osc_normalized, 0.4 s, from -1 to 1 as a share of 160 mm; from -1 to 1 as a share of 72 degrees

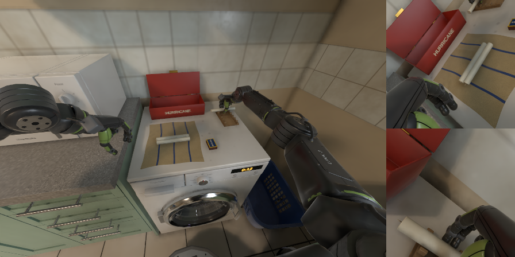R 746 -386 875, 20 1 -98, 98 -4 20, 26, tips 15 26 124, 23 67 125, 6 67 125, -10 40 66, -21 39 60. L 447 135 995, 1 0 -100, -85 53 -1, 42, tips 15 -19 124, 24 -75 125, 6 -75 125, -10 -40 66, -22 -39 60. Base. Camera 105 -22 1306, 75 -19 -64, -25 -97 0

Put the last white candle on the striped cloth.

[0.002, -0.001, -0.003, 0.000, 0.000, 0.000, 1.00, 0.007, 0.092, -0.028, -0.007, -0.047, -0.013, 0.000, -0.048, -0.020, 0.001, 0.000, -0.031, 0.006, 0.003, -0.031, 0.000, 0.000, 0.000, 0.000, 0.000, 0.000, 0.12, 0.000, 0.000, 0.000, 0.000, 0.000, 0.000, 0.000, 0.000, 0.000, 0.000, 0.000, 0.000, 0.000, 0.000, 0.000, 0.000, 0.000, 0.000]
